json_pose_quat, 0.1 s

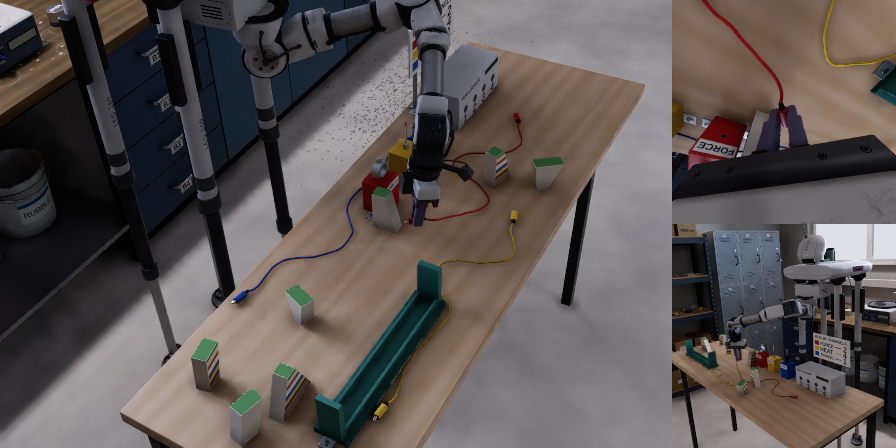R 682 -188 71, -11 -7 -99, 53 -85 0, 12. Base. Camera 1175 -1479 1296, -35 66 -67, 91 42 -6
{"arm": {"position": [0.682, -0.188, 0.071], "rotation": [0.017, 0.960, 0.273, -0.060], "gripper": 0.012}, "base": [0.000, 0.000, 0.000]}

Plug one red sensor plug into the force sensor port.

{"arm": {"position": [0.684, -0.165, 0.067], "rotation": [0.003, 0.991, 0.113, -0.071], "gripper": 0.000}}
